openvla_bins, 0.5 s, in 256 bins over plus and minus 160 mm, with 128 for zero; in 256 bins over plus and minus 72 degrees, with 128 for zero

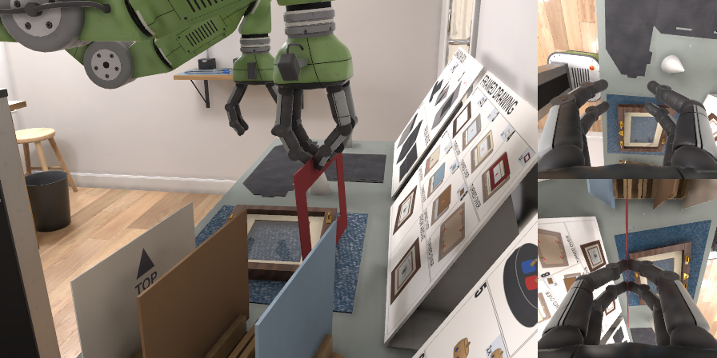R 64 -29 643, 10 94 31, -93 -3 38, 0, tips 19 -5 145, 18 6 145, -18 5 146, -18 -5 145. L -20 -108 1038, 4 94 33, 98 2 -19, 54, tips 18 35 146, 18 -35 147, -18 -35 146, -18 35 146. Base. Camera 383, -4 -94 -33

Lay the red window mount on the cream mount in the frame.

77 136 189 119 124 84 0 128 128 128 128 128 128 128 128 128 128 128 128 127 128 128 128 128 128 109 128 128 128 128 128 128 128 128 128 128 128 128 128 128 128
